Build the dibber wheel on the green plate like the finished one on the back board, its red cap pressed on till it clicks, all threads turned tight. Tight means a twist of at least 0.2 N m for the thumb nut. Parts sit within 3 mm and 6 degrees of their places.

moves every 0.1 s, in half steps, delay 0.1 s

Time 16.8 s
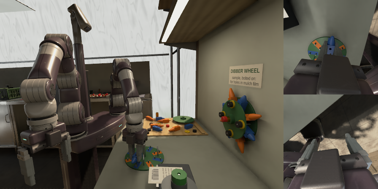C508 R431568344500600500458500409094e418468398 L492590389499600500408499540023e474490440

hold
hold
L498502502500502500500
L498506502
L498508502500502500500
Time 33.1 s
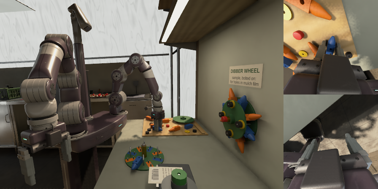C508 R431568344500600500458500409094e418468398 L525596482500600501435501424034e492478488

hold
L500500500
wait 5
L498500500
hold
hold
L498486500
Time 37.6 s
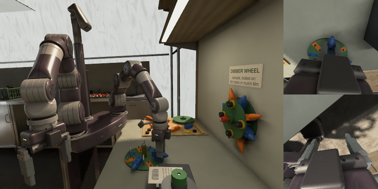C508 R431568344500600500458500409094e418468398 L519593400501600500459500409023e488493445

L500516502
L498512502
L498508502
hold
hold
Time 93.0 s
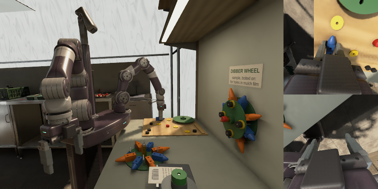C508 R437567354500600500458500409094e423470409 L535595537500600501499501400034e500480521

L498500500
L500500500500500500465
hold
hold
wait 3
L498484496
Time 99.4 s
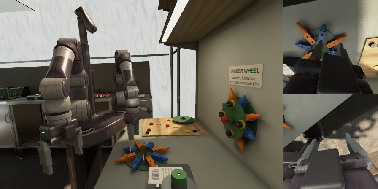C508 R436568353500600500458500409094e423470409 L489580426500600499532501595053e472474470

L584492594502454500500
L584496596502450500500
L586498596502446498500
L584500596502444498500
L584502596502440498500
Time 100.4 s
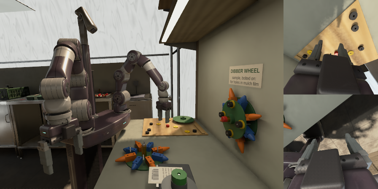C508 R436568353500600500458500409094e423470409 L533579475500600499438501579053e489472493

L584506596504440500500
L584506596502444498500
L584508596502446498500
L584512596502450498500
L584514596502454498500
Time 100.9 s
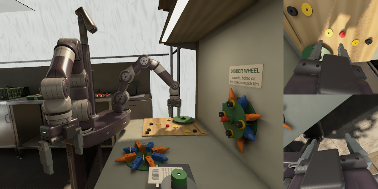C508 R437568353500600500458500409094e423470409 L559581503500600499405500530053e505478502

L580516590502462498500
L576520584504470498500
L560520568502480498500
L539520543502490498500
L521516521
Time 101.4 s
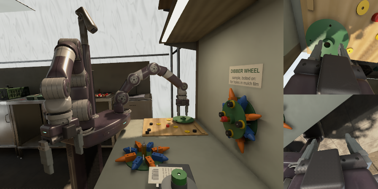C508 R437567354500600500458500409094e423470409 L578586524500600499400500503053e520491514

L506508510
hold
hold
hold
L500506498500502500500
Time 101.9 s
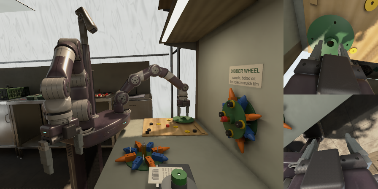C508 R437567354500600500458500409094e423470409 L580588526500600500400500502053e522494515

L500514500500504500500
L498516500
L498516500
L498512500
L498506500
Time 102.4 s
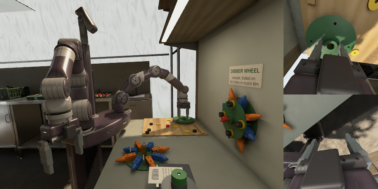C508 R437567354500600500458500409094e423470409 L580592526500600500400500504053e523496515

L498502500
hold
L498498500500500500460
L498498500500500500460
L498498500500500500460
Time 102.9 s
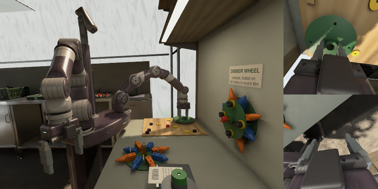C508 R437567354500600500458500409094e423470409 L580593526500600500400500504043e524497515

L498498500500500500490
L498498500500500500490
L498498500500500500490
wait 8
L496482498
L492464492
L479452471
L461446447
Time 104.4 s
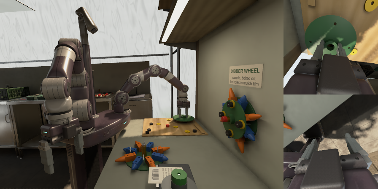C508 R437567354500600500458500409094e423470409 L579588525500600500400500504044e522495515

L444450421
L434460406
L431468398
L427474396
L427478398
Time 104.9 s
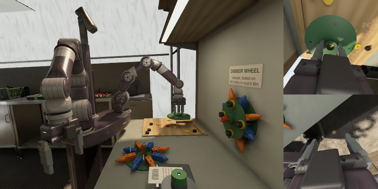C508 R437567354500600500458500409094e423470409 L565579504501600501400501504044e509481503

L425480396
L427482396
L427486396
L427488396
L427490396
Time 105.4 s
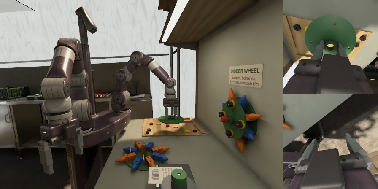C508 R437568353500600500458500409094e423470409 L543574472501600501400501504044e494474492

L427492396
L427494394
L427496394
L427496396
L427498396
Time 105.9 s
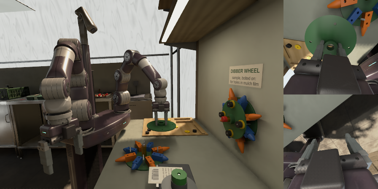C508 R437568353500600500458500409094e423470409 L524573443501600501400501504044e486473481

L427500396
L427504396
L429510400
L440516416
L454520435
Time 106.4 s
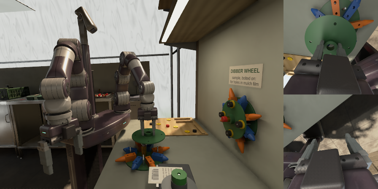C508 R436568353500600500458500409094e423470409 L506575417500600501400500504044e480477466

L473526463
L490528486
L498516498
hold
hold
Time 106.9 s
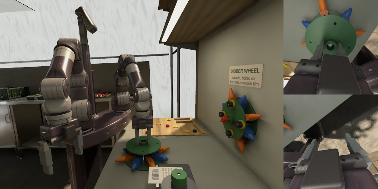C508 R437568353500600500458500409094e423470409 L500582408500600500400500504044e479482459

hold
hold
L500498504
L502498504
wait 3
L498498502
L500500502
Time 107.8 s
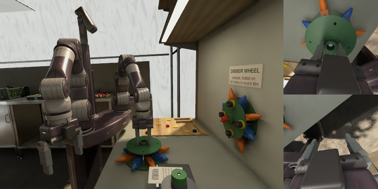C508 R436568353500600500458500409094e423470409 L500582408500600500400500504044e479482459

L500502502
L500504502
hold
L498498502
hold
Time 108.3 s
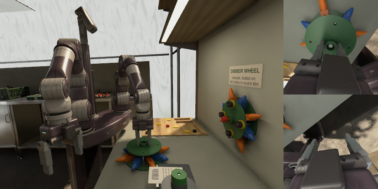C508 R436568353500600500458500409094e423470409 L500583408500600500400500504044e479483458

hold
L500500502
L500506502
L500512502
L500514502
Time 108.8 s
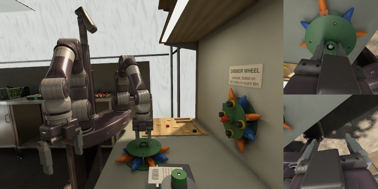C508 R436568353500600500458500409094e423470409 L500585408500600500400500504044e479484458

L498518502
L498520504
L500516504
L500506502
L500500502
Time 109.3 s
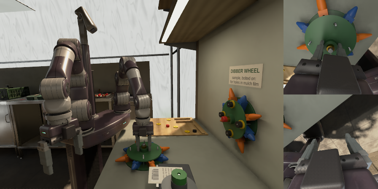C508 R436568353500600500458500409094e423470409 L500590408500600500400500504044e480486455

L498498502
hold
hold
L500500502500500500510
L500500502500500500507
hold
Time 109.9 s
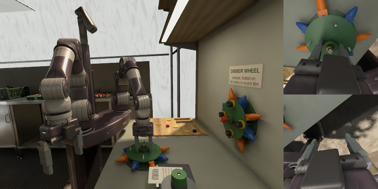C508 R436568353500600500458500409094e423470409 L500590408500600500400500504054e480486455

hold
L500494502
L500480502
L502464504
L510450514500498500500
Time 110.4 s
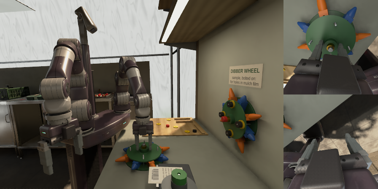C508 R436568353500600500458500409094e423470409 L500588408500600500400500504051e480486456

L525444525500494500493
L545458543500488500500
L566478560500478500500
L580492574500468500500
L588498584502462500500
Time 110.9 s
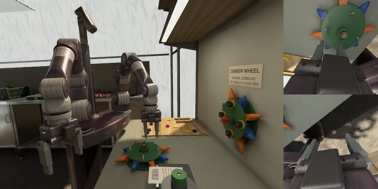C508 R436568353500600500458500409094e423470409 L512578419500600499400500491044e482479465

L592500586502456498500
L592502586502452498500
L594504588502450498500
L594506588502450498500
L592510586502452498500
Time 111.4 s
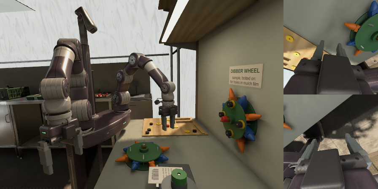C508 R436568353500600500458500409094e423470409 L538578442500600500414500450044e494478475

L592512586500452498500
L590516586500456498500
L590520584502460498500
L584526578502468498500
L572532568502478498500
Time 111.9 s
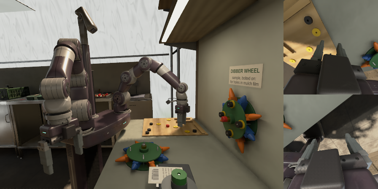C508 R437568353500600500458500409094e423470409 L562582464500600499441500419044e508484484

L549532547502488498500
L527528525
L510516512
hold
hold
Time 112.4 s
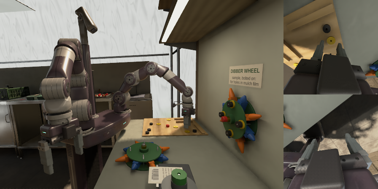C508 R437568353500600500458500409094e423470409 L572589473500600500447500415044e518492488

hold
L498512500
L498526498500498500500
L498532498
L498532500
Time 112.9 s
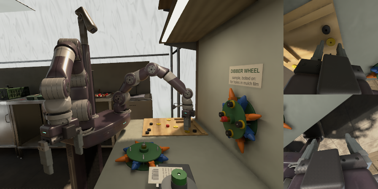C508 R437568353500600500458500409094e423470409 L572593473500600500448501415044e518493487

L498522502
L498512502
hold
L498500500
L498498500500500500460
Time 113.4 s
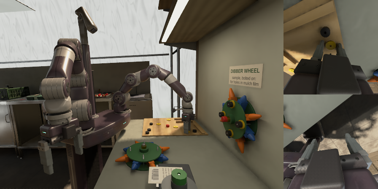C508 R437568353500600500458500409094e423470409 L572598473500600500448501415044e520496487

L498498502500500500460
L500498502500500500463
hold
hold
hold
L498482500
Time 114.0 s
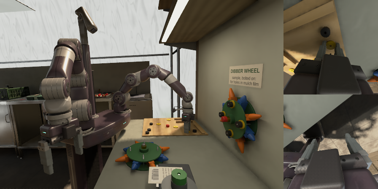C508 R437568353500600500458500409094e423470409 L572598473500600501448501415031e520496487

L494466496
L479452479
L461444457
L442446433
L430456418
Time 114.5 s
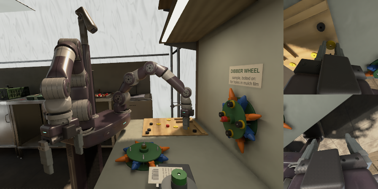C508 R437567354500600500458500409094e423470409 L568588468501600501448501415031e515490485

L424466412
L422474410
L420480410
L420486408
L418490406
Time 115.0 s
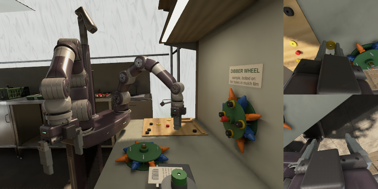C508 R437568353500600500458500409094e423470409 L548580444501600501448501415031e501482476

L418494406
L420498406
L420504410
L428512418
L440518432
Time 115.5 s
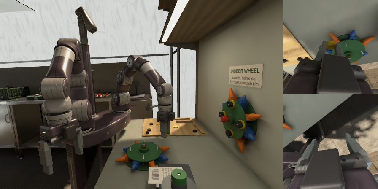C508 R436568353500600500458500409094e423470409 L528579421501600501448501415031e491483464

L461522455
L479524479
L492516494
L498504500498502500500
hold
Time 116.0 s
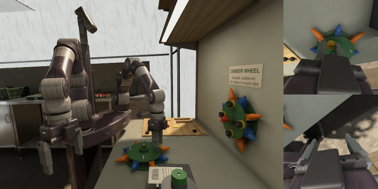C508 R437568353500600500458500409094e423470409 L517584407500600500448500415031e488488456

hold
L498502504
L498506504
L498508504
L498510502
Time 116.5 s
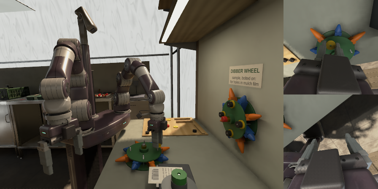C508 R436568353500600500458500409094e423470409 L517585408500600500447500415031e488488456

L500518502
L500524502
L500520502
L500510502
hold
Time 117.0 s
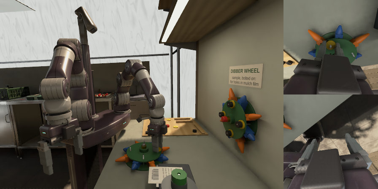C508 R436568353500600500458500409094e423470409 L517590408500600500447500415031e489490454

hold
hold
hold
L498500504500500500510
hold
hold
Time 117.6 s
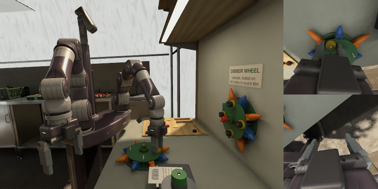C508 R436568353500600500458500409094e423470409 L517591408500600500447500415041e489491454

L500498502
L500490502
L500476502
L504462514
L515450534
L528452559500500500503
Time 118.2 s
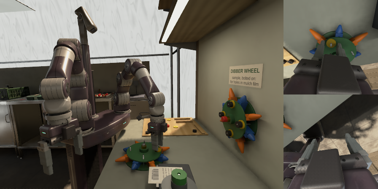C508 R436568353500600500458500409094e423470409 L517586409500600500447500415041e488488456

L540468585
L549482603
L551492609
L551498611
L551500609
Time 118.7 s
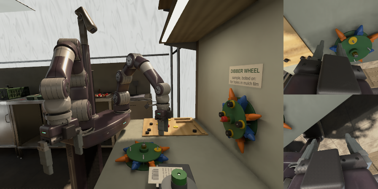C508 R436568353500600500458500409094e423470409 L528579431500600499447499415044e491479472

L551502609
L551504609
L549508611
L551510611
L551512609
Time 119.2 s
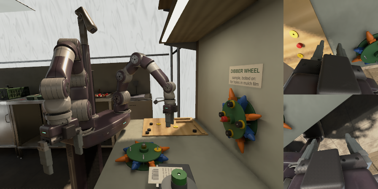C508 R436568353500600500458500409094e423470409 L540580458500600499447499415044e496477485

L551516609
L547520603
L542524593
L534528573
L521526545
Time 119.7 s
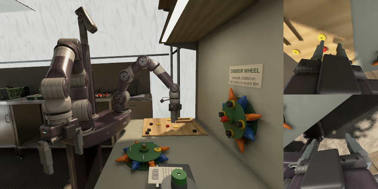C508 R437568354500600500458500409094e423470409 L555585489500600499447499415044e505480497

L509520522
L502508508
L500500502
hold
hold
